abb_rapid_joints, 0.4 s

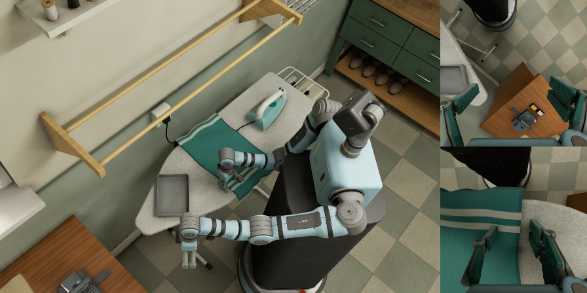R joints 20 -10 85 -10 -113 46, 371 -154 902, -13 -1 -99, 70 70 -10, 60. L joints 65 0 45 0 -110 0, 553 214 1085, 0 0 -100, 0 100 0, 120. Torso joints 490. Camera 568 733 2571, -8 -54 -84, -100 4 7
T_ROB_R: MoveAbsJ [19.7,-10.1,85.1,-10.4,-112.5,45.9], vmax, fine, tool0;
T_ROB_R: g_MoveTo 60.0;
T_ROB_L: MoveAbsJ [65.3,0.0,44.6,0.0,-110.0,0.0], vmax, fine, tool0;
T_ROB_L: g_MoveTo 120.0;
Set_torso [489.7];

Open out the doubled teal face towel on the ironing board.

T_ROB_R: MoveAbsJ [15.5,-7.6,92.5,-7.5,-114.6,44.9], vmax, fine, tool0;
T_ROB_R: g_MoveTo 57.1;
T_ROB_L: MoveAbsJ [65.2,0.1,44.8,0.0,-110.1,-0.1], vmax, fine, tool0;
